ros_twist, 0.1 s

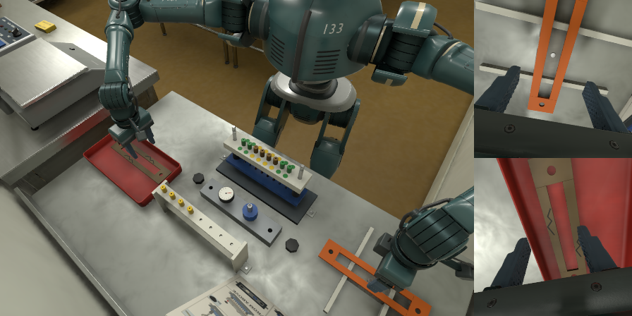R 438 -363 84, -1 -4 -100, 98 -18 0, 59. L 479 340 101, 0 -2 -100, 98 -19 1, 79. Base. Camera 741 172 730, -49 -32 -81, -47 88 -6

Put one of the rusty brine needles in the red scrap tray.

right_twist: {linear: {x: -0.041, y: 0.186, z: 0.126}, angular: {x: -0.15, y: 0.05, z: 0.00}}
right_gripper: {position: 0.052}
left_twist: {linear: {x: 0.000, y: 0.000, z: 0.000}, angular: {x: 0.00, y: 0.00, z: 0.00}}
left_gripper: {position: 0.079}
cmd_vel: {linear: {x: 0.000, y: 0.000}, angular: {z: 0.00}}
